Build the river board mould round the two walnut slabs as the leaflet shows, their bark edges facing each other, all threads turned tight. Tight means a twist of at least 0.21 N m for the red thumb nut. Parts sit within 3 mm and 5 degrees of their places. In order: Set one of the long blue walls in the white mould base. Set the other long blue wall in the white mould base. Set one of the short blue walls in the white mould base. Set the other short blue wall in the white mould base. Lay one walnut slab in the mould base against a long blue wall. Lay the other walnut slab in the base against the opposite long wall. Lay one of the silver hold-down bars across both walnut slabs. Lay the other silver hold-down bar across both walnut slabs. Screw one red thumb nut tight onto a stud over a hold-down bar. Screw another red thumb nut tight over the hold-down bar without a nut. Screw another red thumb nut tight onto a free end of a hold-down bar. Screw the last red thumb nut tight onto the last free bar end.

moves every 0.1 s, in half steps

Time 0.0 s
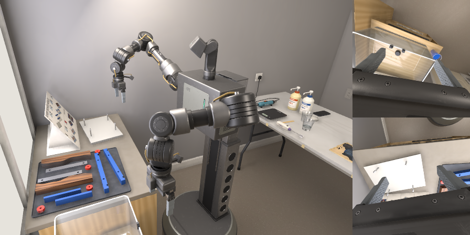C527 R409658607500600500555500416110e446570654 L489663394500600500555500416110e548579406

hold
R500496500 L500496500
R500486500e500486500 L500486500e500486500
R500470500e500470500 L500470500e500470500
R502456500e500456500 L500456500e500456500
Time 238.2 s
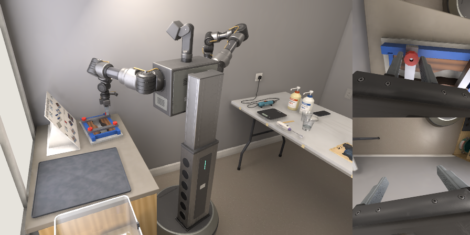C527 R564642717500600500422500438110e613554684 L372705645500600500552500414037e381603593

L500500500500368500500
L500500500500368500500
L500500500500368500500
L500500500500370500500
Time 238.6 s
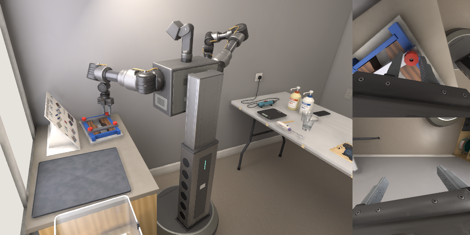C527 R564642717500600500422500438110e613554684 L372705645500600500599500486037e380609591

L500500500500370500500
L499500498500370500500e498518494
L499500498500370500500e498504496
L500500500500370500500e500500500
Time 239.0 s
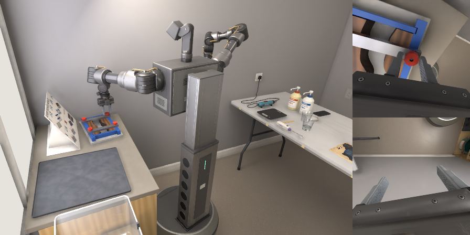C527 R564642717500600500422500438110e613554684 L372705645500600500573500568037e379613589

L500500500500370500500e500500500
L500500500500368500500e501498502
L500500500500368500500
L500498500500370500500e500498504
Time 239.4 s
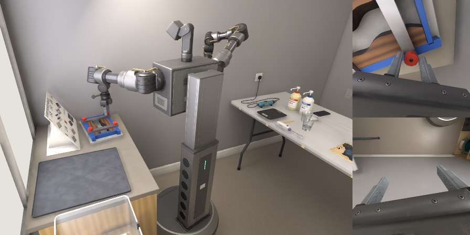C527 R564642717500600500422500438110e613554684 L372705645500600500494500600037e379613589

L500500500500368500500e501498502
L500498500500368500500e501494502
L502500499500370500500e501500502
L502502499500370500500e501500502
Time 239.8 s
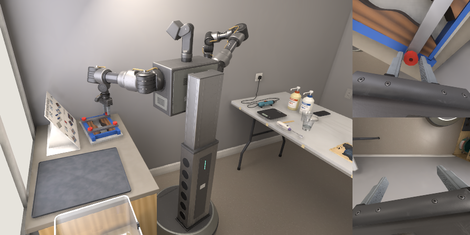C527 R564642717500600500422500438110e613554684 L372705645500600500419500558037e379612590

L500502500500368500500e502500499
L500498500500370500500e501498502
L499498498500368500500e500502500
L499500498500370500500e500502500
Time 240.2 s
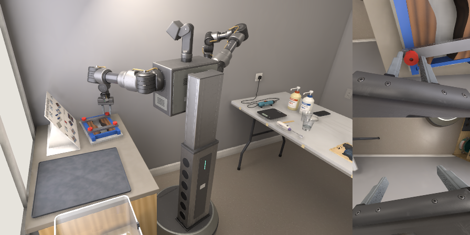C527 R564642717500600500422500438110e613554684 L372705645499600500403499474037e379612590

L499502498502368499488
L500500500502368499500
L500500500500394500500
L500500500500442500500
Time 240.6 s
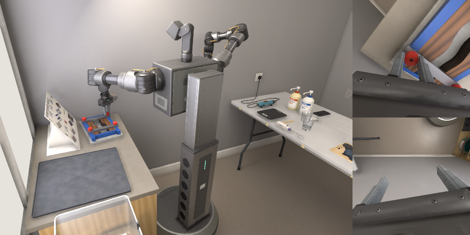C527 R564642717500600500422500438110e613554684 L372705645500600500455500411029e379616589

hold
L500500500500498500494
hold
hold
hold
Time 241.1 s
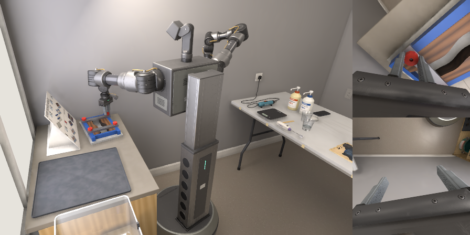C527 R564642717500600500422500438110e613554684 L372705645500600500462500407029e379616589

L500500500500546500500e500484504
L500500500500592500500
L500500500500618500500
L500500500500622500500
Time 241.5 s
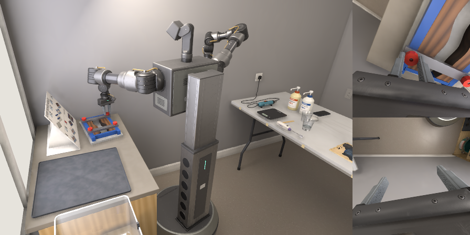C527 R564642717500600500422500438110e613554684 L372705645500600500423500436029e379613589

L500500500500624500500e501472508
L500500500500622500500
L500500500500622500500
L500500500500624500500
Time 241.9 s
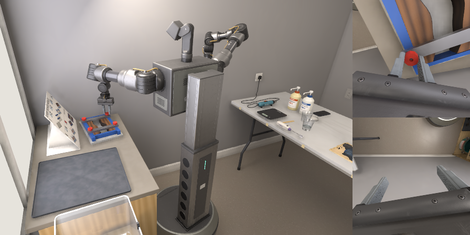C527 R564642717500600500422500438110e613554684 L372705645500600500401500513029e380608591

L500500500500624500500e505468513
L500500500500622500500
L500500500500622500500e503484507
L500500500500622500500e498500501
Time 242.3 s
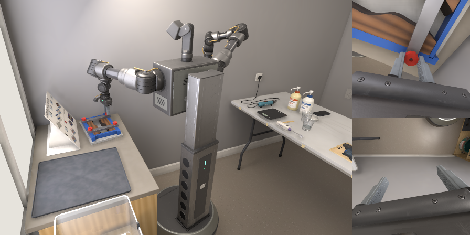C527 R564642717500600500422500438110e613554684 L372705645500600500443500582029e381603593

L500500500500622500500
L500500500500622500500e499500503
L500500500500622500500e500506500
L500500500500622500500e497508499
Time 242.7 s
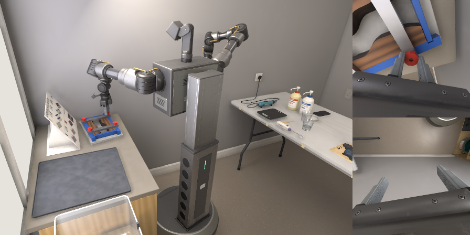C527 R564642717500600500422500438110e613554684 L372705645500600500522500598029e381604593

L500500500500622500500e501500502
L500500500500622500500e502496504
L500500500500624500500e501500502
L500500500500624500500
